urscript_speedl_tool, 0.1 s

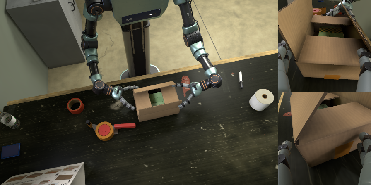R -97 1241 629, 92 38 -14, -15 1 -99, 126, tips 0 -75 145, 12 74 147, -12 74 147. L 169 1187 608, -91 37 -19, -21 -1 98, 126, tips 0 75 145, 12 -74 147, -12 -74 147. Base. Camera 1318, -5 88 47, 100 5 0

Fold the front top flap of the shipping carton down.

speedl(in_tool([-0.009, 0.114, -0.024, 0.00, 0.00, 0.00]), a=5) # right
rq_move(0) # right
set_thumb([0.000, 0.000, 0.000]) # right
set_index([0.000, 0.000, 0.000]) # right
set_middle([0.000, 0.000, 0.000]) # right
speedl(in_tool([-0.017, 0.117, -0.044, 0.20, -0.02, -0.08]), a=5) # left
rq_move(0) # left
set_thumb([0.000, 0.000, 0.000]) # left
set_index([0.000, 0.000, 0.000]) # left
set_middle([0.000, 0.000, 0.000]) # left
set_base([0.000, 0.000, 0.00])
